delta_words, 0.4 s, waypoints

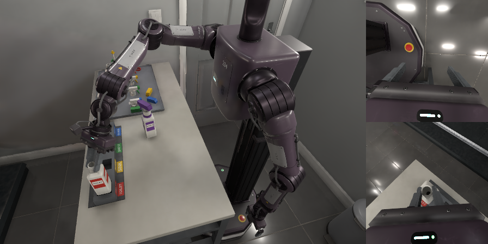R -311 585 396, -28 83 -49, -87 0 49, 25. L 383 1181 419, 1 100 1, 20 0 -98, 110. Base. Camera 1625, 0 69 72, 100 0 0

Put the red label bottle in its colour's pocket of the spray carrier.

R down 23 away 1 tipaway 0 close 25 L right 0 B500500500
